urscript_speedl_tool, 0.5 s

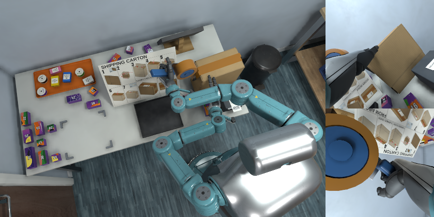R 11 1034 561, 7 -47 88, -70 61 38, 0, tips 1 32 121, 16 39 71, 5 39 66. L 249 1248 455, -4 89 46, 8 46 -88, 30, tips 55 -104 75, 27 -143 97, 4 -154 101. Base. Camera 2226, -1 96 30, 100 1 0

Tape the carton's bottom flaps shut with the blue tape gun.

speedl(in_tool([0.019, -0.046, 0.034, 0.00, 0.00, 0.00]), a=5) # right
rq_move(255) # right
set_thumb([0.000, 0.000, 0.000]) # right
set_index([0.000, 0.000, 0.000]) # right
set_middle([0.000, 0.000, 0.000]) # right
speedl(in_tool([0.000, 0.000, 0.000, 0.00, 0.00, 0.00]), a=5) # left
rq_move(216) # left
set_thumb([0.000, 0.000, 0.000]) # left
set_index([0.000, 0.000, 0.000]) # left
set_middle([0.001, 0.002, 0.002]) # left
set_base([0.000, 0.000, 0.000])
